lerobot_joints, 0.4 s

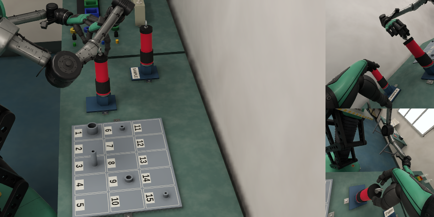R joints 42 40 -26 88 88 -105 -76, 448 -220 232, 0 -1 -100, -30 95 -1, 41, tips 15 19 124, 24 75 126, 6 75 125, -10 40 66, -21 39 59. L joints 30 7 -16 63 95 -57 -86, 571 -13 156, 27 -66 -70, -26 65 -71, 96, tips 15 12 123, 21 -106 124, 4 -106 125, -12 -107 122, -28 -104 102. Torso joints 342. Base. Camera -525 -1660 1184, 54 61 -58, 75 -67 0
{"right_j1.pos": 41.6, "right_j2.pos": 39.6, "right_j3.pos": -25.7, "right_j4.pos": 88.4, "right_j5.pos": 88.0, "right_j6.pos": -104.8, "right_j7.pos": -75.8, "right_grip.pos": 43, "right_thumb_x.pos": 15.1, "right_thumb_y.pos": 18.7, "right_thumb_z.pos": 124.1, "right_index_x.pos": 23.6, "right_index_y.pos": 74.8, "right_index_z.pos": 125.7, "right_middle_x.pos": 6.1, "right_middle_y.pos": 74.8, "right_middle_z.pos": 125.4, "right_ring_x.pos": -9.9, "right_ring_y.pos": 39.8, "right_ring_z.pos": 66.2, "right_little_x.pos": -21.2, "right_little_y.pos": 39.5, "right_little_z.pos": 59.5, "left_j1.pos": 30.2, "left_j2.pos": 6.6, "left_j3.pos": -16.1, "left_j4.pos": 63.4, "left_j5.pos": 94.7, "left_j6.pos": -57.1, "left_j7.pos": -86.2, "left_grip.pos": 100, "left_thumb_x.pos": 15.1, "left_thumb_y.pos": 12.0, "left_thumb_z.pos": 123.1, "left_index_x.pos": 21.1, "left_index_y.pos": -105.7, "left_index_z.pos": 124.2, "left_middle_x.pos": 4.0, "left_middle_y.pos": -106.2, "left_middle_z.pos": 125.3, "left_ring_x.pos": -12.5, "left_ring_y.pos": -106.9, "left_ring_z.pos": 121.5, "left_little_x.pos": -28.1, "left_little_y.pos": -104.4, "left_little_z.pos": 102.2, "t1.pos": 342.1, "forward.pos": 0.0, "left.pos": 0.0, "turn_left.pos": 0.0}

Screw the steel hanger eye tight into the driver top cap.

{"right_j1.pos": 49.3, "right_j2.pos": 40.5, "right_j3.pos": -35.7, "right_j4.pos": 82.4, "right_j5.pos": 93.3, "right_j6.pos": -107.9, "right_j7.pos": -87.2, "right_grip.pos": 43, "right_thumb_x.pos": 15.0, "right_thumb_y.pos": 18.5, "right_thumb_z.pos": 124.1, "right_index_x.pos": 24.1, "right_index_y.pos": 74.0, "right_index_z.pos": 125.7, "right_middle_x.pos": 6.0, "right_middle_y.pos": 74.7, "right_middle_z.pos": 125.4, "right_ring_x.pos": -9.9, "right_ring_y.pos": 39.7, "right_ring_z.pos": 66.2, "right_little_x.pos": -20.9, "right_little_y.pos": 39.5, "right_little_z.pos": 59.5, "left_j1.pos": 30.2, "left_j2.pos": 6.5, "left_j3.pos": -16.1, "left_j4.pos": 63.3, "left_j5.pos": 94.7, "left_j6.pos": -57.1, "left_j7.pos": -86.3, "left_grip.pos": 100, "left_thumb_x.pos": 15.1, "left_thumb_y.pos": 12.0, "left_thumb_z.pos": 123.1, "left_index_x.pos": 21.1, "left_index_y.pos": -105.7, "left_index_z.pos": 124.2, "left_middle_x.pos": 4.0, "left_middle_y.pos": -106.2, "left_middle_z.pos": 125.3, "left_ring_x.pos": -12.5, "left_ring_y.pos": -106.9, "left_ring_z.pos": 121.5, "left_little_x.pos": -28.1, "left_little_y.pos": -104.4, "left_little_z.pos": 102.2, "t1.pos": 342.2, "forward.pos": -0.1, "left.pos": 0.0, "turn_left.pos": 0.0}
